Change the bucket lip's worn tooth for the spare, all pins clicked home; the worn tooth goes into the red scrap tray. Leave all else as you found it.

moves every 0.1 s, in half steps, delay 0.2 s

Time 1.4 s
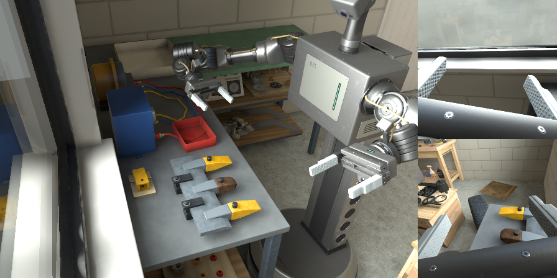C537 R515661513563524426426490433110e500666618 L573629386414515452458530585110e686638393

R502498507 L500496506
L497498506
hold
hold
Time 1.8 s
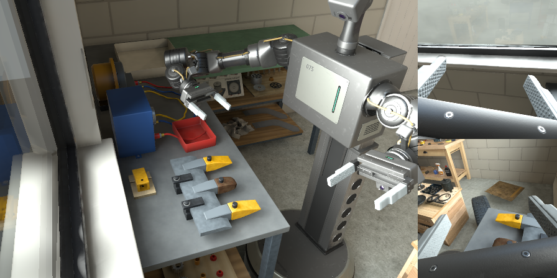C537 R514661506567524429430490430110e494666610 L579629382416515448453530583110e691638394

hold
hold
hold
R500498503
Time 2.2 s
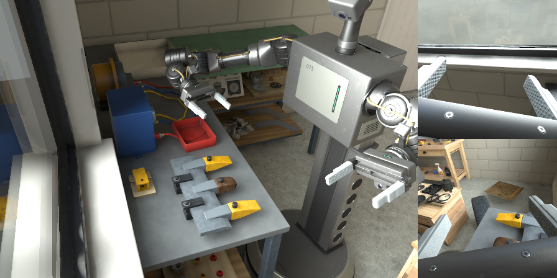C537 R514661507566524429429489430110e495666611 L578629382416515448454530583110e691636394

hold
hold
hold
R499502499504504501497 L489510506503506500493 B500500500
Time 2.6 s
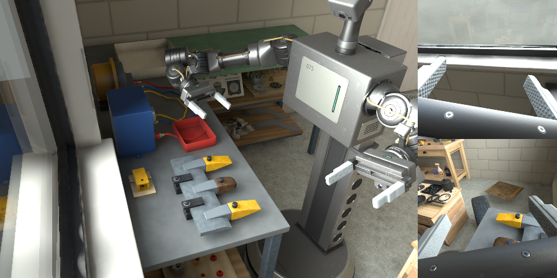C537 R514661507566524429429489430110e495666611 L578629382416515448454530583110e691636394

R497506500509508503494 L476524514506512500485
R492514500517514505500 L454546528508522500500
R489520500524520506496 L439562539511530500492
R486522500531524507500 L427574549514536500500e469576490
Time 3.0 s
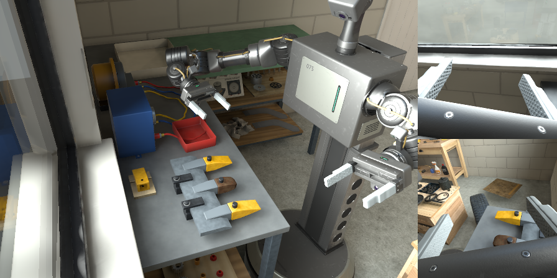C537 R514662507564527428427491432104e495666611 L576632384414516452458528586095e691638394

R486524500533528509497 L424578558516538498493e447604486
R484522502533530509500 L424578569515536495500e426604485
R486524503531530507497 L429576576514532488493e416584484
R485522505529530508500 L433574583512528481500
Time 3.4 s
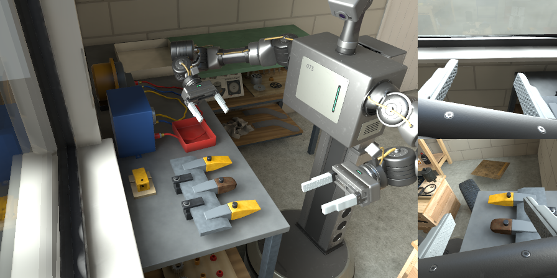C537 R511667507548547426416501446097e494660613 L561648395405522477481519596080e681656392

R485524508529532508496e492456500 L438570590512524476492
R485524508527534509500e492448503 L442568591510520474500
R485524508527534509497e492442500 L445566591509518473493
R486526506524534509500e493448496 L449566592508514471500e374500494
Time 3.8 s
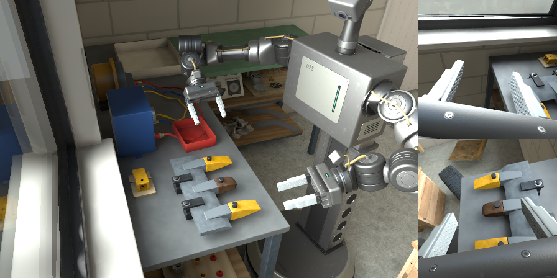C537 R508671508530563428406505465090e492653613 L549661411407536495499513599065e661665389

R486526506523536508496e494446492 L451564594506512473493e381476495
R486526509520538508500e495452490 L452562595505510477500e395466498
R486528512519540506496e495452487 L455562598505510480493e400472505
R485528513514540505500e497458489 L459562599508508483500e404476512
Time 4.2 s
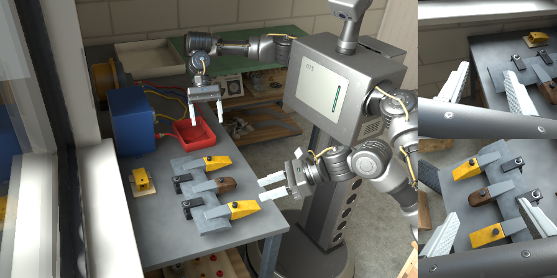C537 R505676509510575434401504489083e491644612 L539674429414551504510508599051e639664388

R484530515513542504495e498456490 L464562597508508483500e402492520
R482532516509542503500e500456492 L464562597507508484500e403496524
R484534518506542503500e500462489 L465562599505510483500e401500533
R482534519503542503500e500466486 L467562600504508481500e397488537
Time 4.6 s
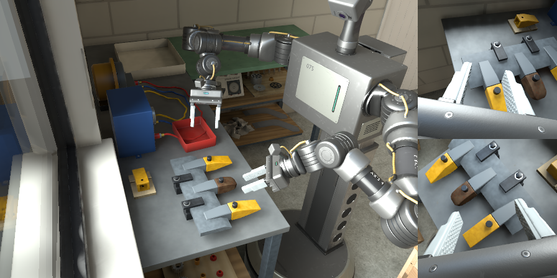C537 R502682512491580441401501516074e491635610 L531685447420559511515502599044e620661392

R484534520501544501500e499472480 L468564602502508480497e393482547
R485534522500544500500e499470477 L468562599499506480497e391468552
R485536525499544499500e499472475 L469562594498504479497e390470565
R484534526497542500500e499472469 L472556589495502479500e392464572
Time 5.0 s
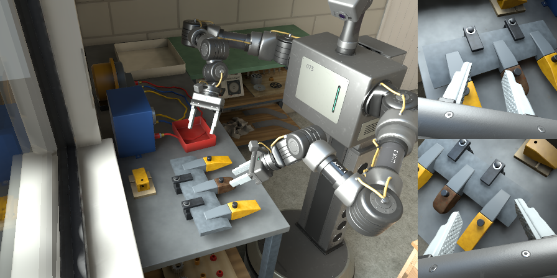C537 R499688515474580447410500543074e491630607 L525698466429569516521499598043e600658400

R487532526497538503500e500472465 L476552579494500480500e403468574
R491522522497530503500e500474467 L481538559494500486500e428468559
R493514516499520501500e502478474 L490526537495498490500e450468541
R496506507499512501500e501486487 L496512519e475476521
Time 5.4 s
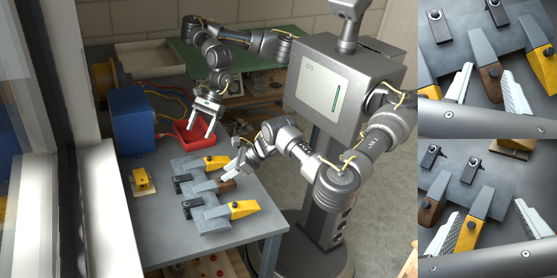C537 R496695520461579453423500564074e491625601 L520708481438577514521500598041e582652414

hold
hold
hold
L497506500
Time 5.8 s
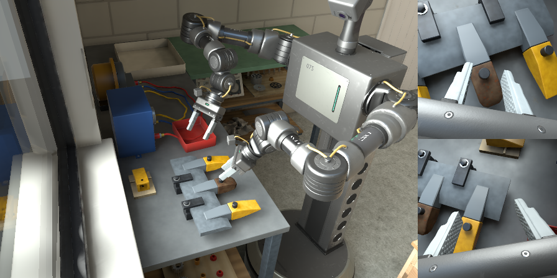C537 R496695521458579455427500568074e491623599 L519709484440579512520500598041e579649417

L494514500
L492524500
L490530499
L490528499
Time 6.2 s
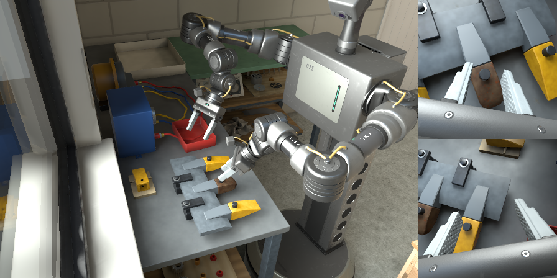C537 R496695521458579455427500568074e491623599 L519711484440579512520500598041e579651417

L492522500
L496512502
hold
hold
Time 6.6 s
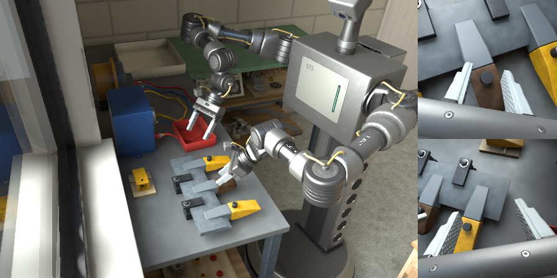C537 R496695521458579455427500568074e491623599 L517716484440579512520500598041e580655417

L500500500500502500460
hold
hold
hold
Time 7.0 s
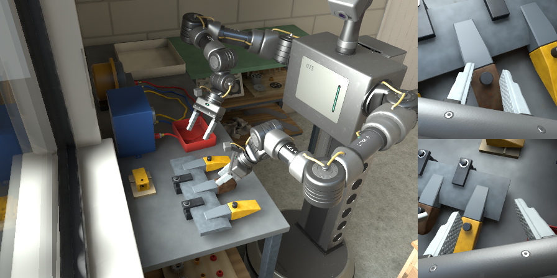C537 R496695521458579455427500568074e491623599 L517716484440579513521500598030e580655417

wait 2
L501498499
L501494499
L501488499
L501476499
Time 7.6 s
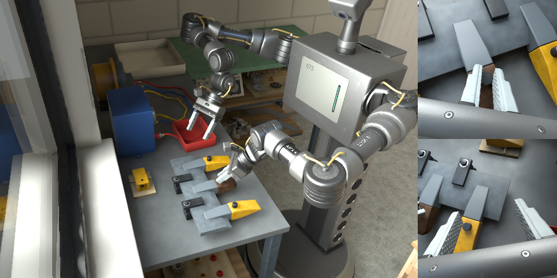C537 R496695521458579455427500568074e491623599 L517716484440579513521500598016e580656417

R504498498 L501462499
R515502490501504499500e502480466 L500442500
R528508476501510499500e509456418 L503430497
R548520455503520497500e526424343 L508418486
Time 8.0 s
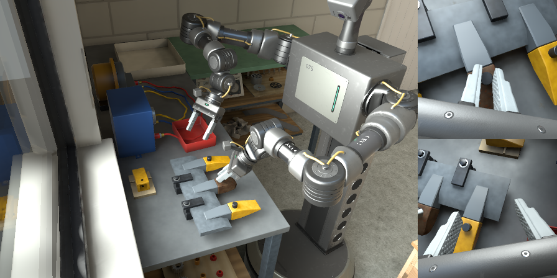C537 R496696521458579455427500568074e491622598 L517713484441579513521500598016e579651417

R564528437504530496500e555412286 L517432467
R577534421505536494500e591414256 L525458438
R581536417505538494497e614444270 L535478415
R579538415504538496500e619472302 L543486401
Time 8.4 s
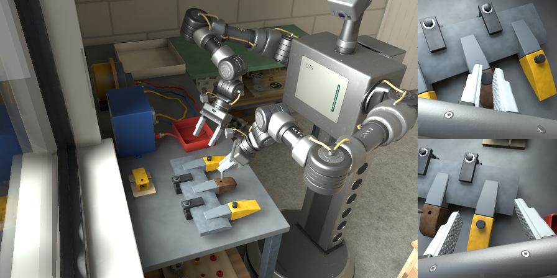C537 R503699514455580461435501576074e495611574 L518700482440579513521501598016e580642415

R572540417503534494500e615494342 L546484395
R555542420501530496500e594512382 L543488398
R539540427501522496500e567528417 L541488407
R524536443501516496500 L531492425
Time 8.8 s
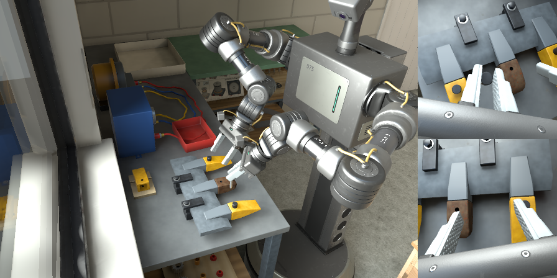C537 R519707496450583476457500590071e521605530 L526696462440579513521500598016e600641398

R513524460501510499500 L521494448
R505512480 L509498476
hold
R500500500499500499500
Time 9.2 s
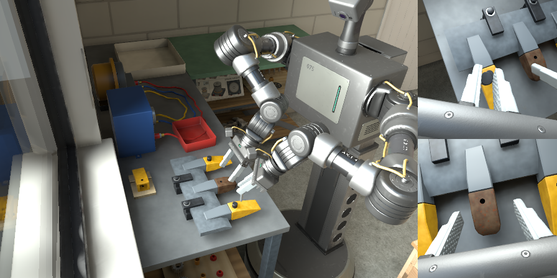C537 R523713486448584482467500594071e527610522 L532695448440579513521500598016e612642392

hold
L500500500
R497504500
R496514499
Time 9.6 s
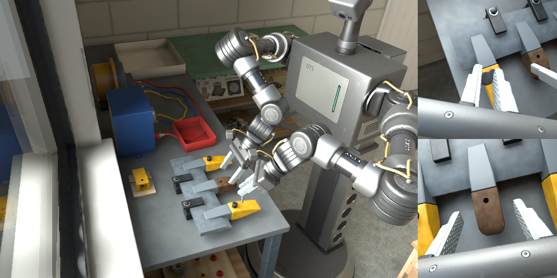C537 R523713485449584482467500594071e526610522 L532695448440579513521500598016e612642392

R491528497
R489542495
R487544496
R490538496e490540496
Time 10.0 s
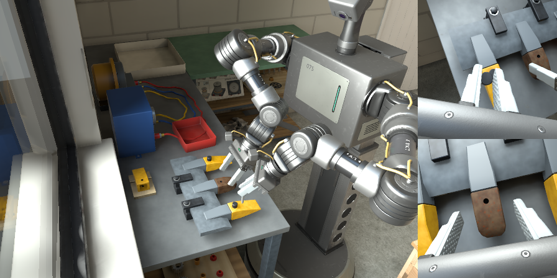C537 R522716485449584482467500594071e526612522 L532695448440579513521500598016e612642392

R494524497e489530500
L501498501
hold
R499500501
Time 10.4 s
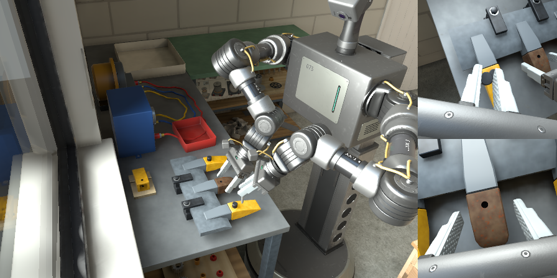C537 R520723484449584482467500594071e523620521 L532695448440579513521500598016e612642392

R500500500500500500460
R500500500500500500460
R500500500500500500460
R501500501500500500460
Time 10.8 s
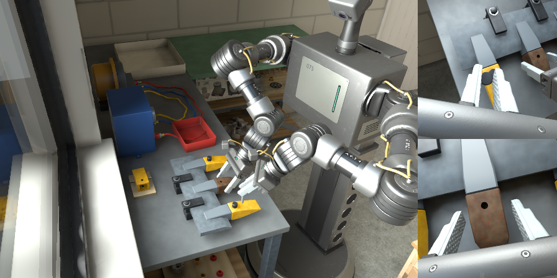C537 R520723484449584482467500594052e523620521 L532695448440579513521500598016e612642392

R501500501500500500490
R501500501500500500490
R504500501500500500490
R511500505
R524500509
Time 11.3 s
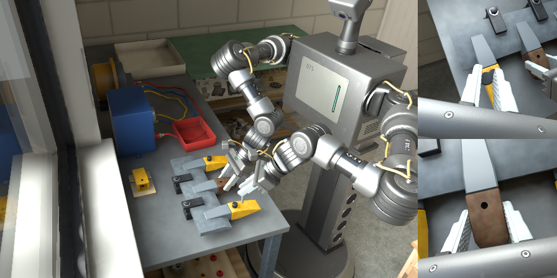C537 R520723484449584482467500594043e524620521 L532695448440579513521500598016e612642392

R539498514
R550496517
R557490521
R553472522
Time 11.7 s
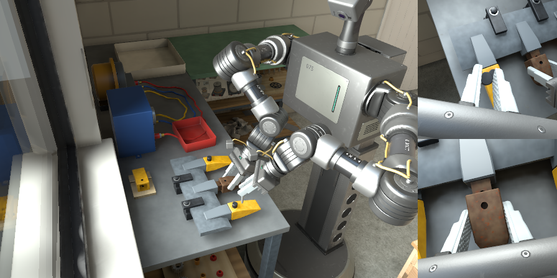C537 R525724486449584482467500594043e525621519 L532695448440579513521500598016e612642392

R539448526500498500500
R514426532500496500500e518418516
R486416544500490500500e500398541
R457426561500486500500e471408566
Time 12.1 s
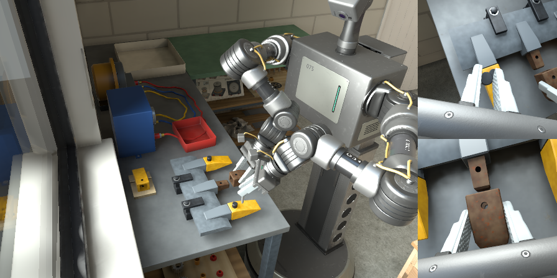C537 R534716491449584481466500594043e531614517 L532695448440579513521500598016e612642392

R436446574500484500500e435440587
R422472583500482500500e411472601
R415486588500480500500e401494618
R415494588500478500500e390514641
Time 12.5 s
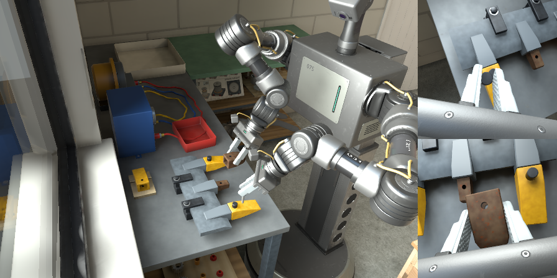C537 R524706503451584476457500590043e521601532 L532695448440579513521500598016e612642392

R415496588500478500500e385532672
R418496588500480500500e395540697
R421500590500480500500e415548719
R430500596499480501500e443554731
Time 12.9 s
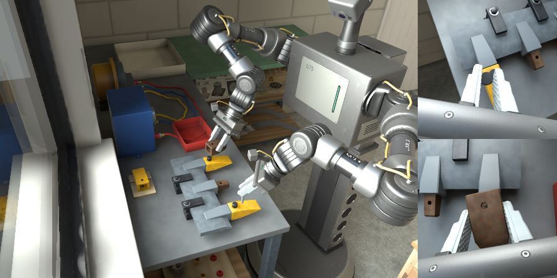C537 R508705520455584470444500583043e500605563 L532695448440579513521500598016e612642392

R440504602499480501500e470562743
R450504609500480503500e501566745
R454508613501478501500e532574744
R459508615501478501500e561574730
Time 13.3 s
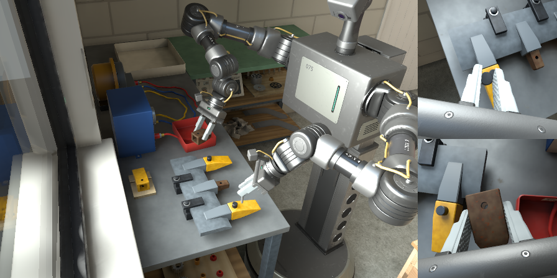C537 R497707536459584465435501576043e493613596 L532695448440579513521500598016e612642392

R458510612500480500500e585572708
R463514610499482501500e595562674
R467518600499484501500
R477520580500486503500
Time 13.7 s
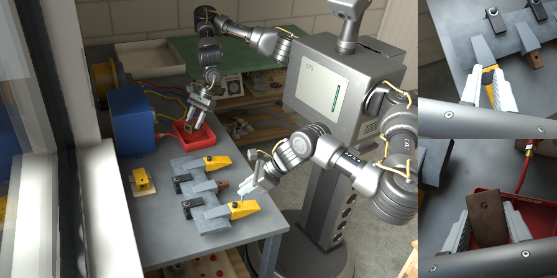C537 R489709557464584460426500567043e502627639 L532695448440579513521500598016e612642392

R488518554
R495512531501496501500
R499504513
hold
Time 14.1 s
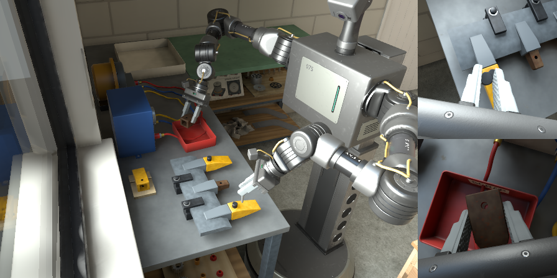C537 R485713571467584457421500561043e517636659 L532695448440579513521500598016e612642392

hold
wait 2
R501510499
R501524499
R501544499499498499500
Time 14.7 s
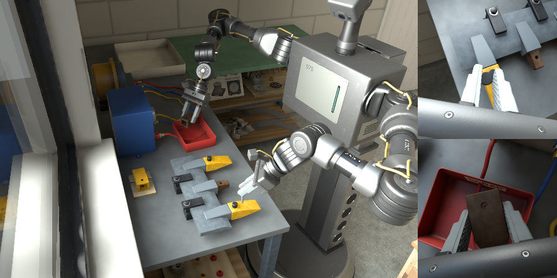C537 R485714572467584457421500561043e519637661 L532695448440579513521500598016e612642392

R501552499
R501550501
R501538501
R501520501
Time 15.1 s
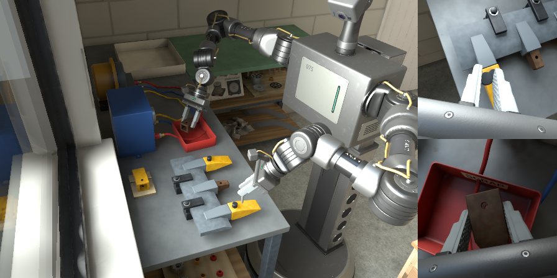C537 R484723572468584456420500560043e517640659 L532695448440579513521500598016e612642392

R501514499500500500518
hold
hold
hold
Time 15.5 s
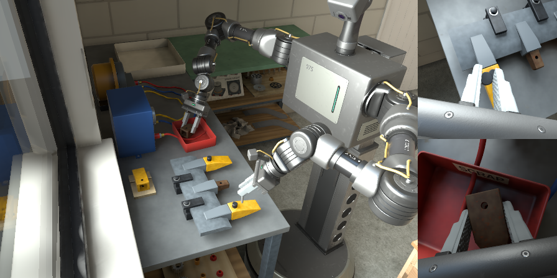C537 R484727572468584456420500560043e516641658 L532695448440579513521500598016e612642392

hold
hold
R501484501
R504466501501498501500
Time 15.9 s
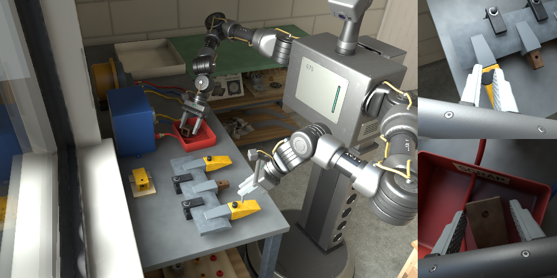C537 R484728572468584456420500560061e516641658 L532695448440579513521500598016e612642392

R504436498501494501500
R507422490501488499500
R503424462501482499500
R501444432501476499500
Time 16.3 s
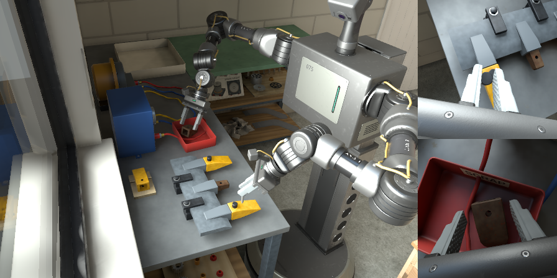C537 R485720572468584456419500558061e518640660 L532695448440579513521500598016e612642392

R497466401503470500500
R493480384504466498500
R496486376503464500500
R496488376501464499500
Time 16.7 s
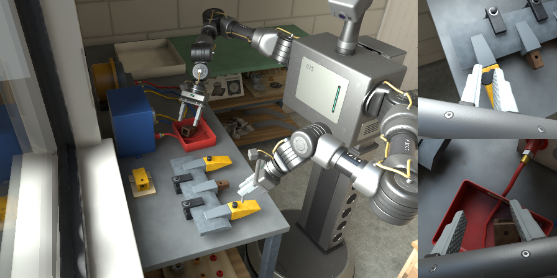C537 R485709555478585452409500542061e507633648 L532695448440579513521500598016e612642392

R493488379501464499500
R486490380501464499500e452476384
R471494385500464500500
R454498394501466501500
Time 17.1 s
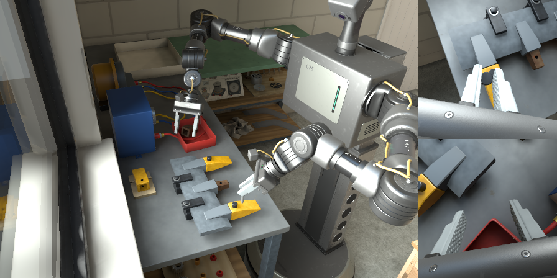C537 R483707532491586450402500519061e496629626 L532695448440579513521500598016e612642392

R439502402501466501500
R427502405500466500500
R425504408500468500500
R422506408501468501500
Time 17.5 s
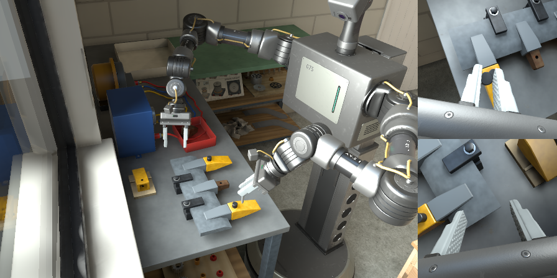C537 R473708513502586450400500496061e491628604 L532695448440579513521500598016e612642392

R424510415501470501500
R422516422501472501500
R427526443500478500500
R432534461501484501500
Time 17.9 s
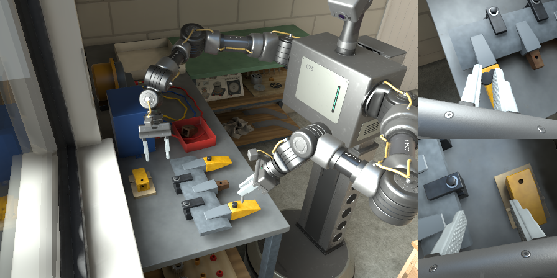C537 R458709496513587452403501475061e491630577 L532695448440579513521500598016e612642392

R447534481500490503500
R463524490500494503500
R480514498
hold
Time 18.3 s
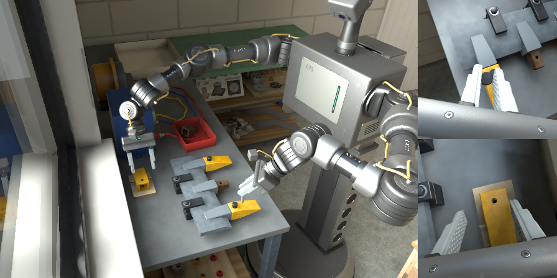C537 R448715491517587453406501466061e496640556 L532695448440579513521500598016e612642392

hold
hold
R500512497500500500494
R501528493
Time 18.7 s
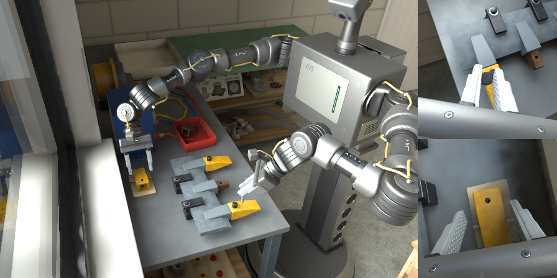C537 R447716490517587453406500466061e497641554 L532695448440579513521500598016e612642392

R504546487
R501550484
R504544484
R502532489
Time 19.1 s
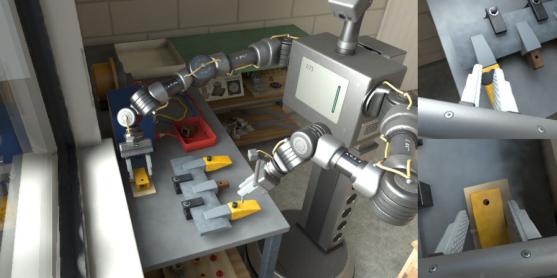C537 R448723488517587453406500466055e499648550 L532695448440579513521500598016e612642392

R503514494
R501506499
hold
R500500500500500500460
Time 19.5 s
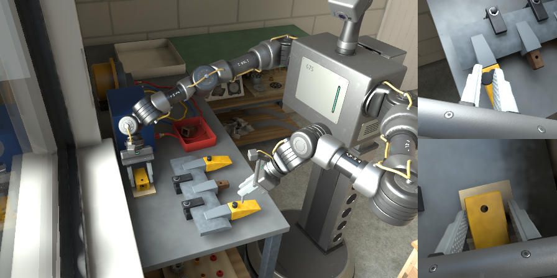C537 R448727487517587453406500466055e501653548 L532695448440579513521500598016e612642392

R500500500500500500460
R500500500500500500460
R500500500500500500490
R500498500500500500490
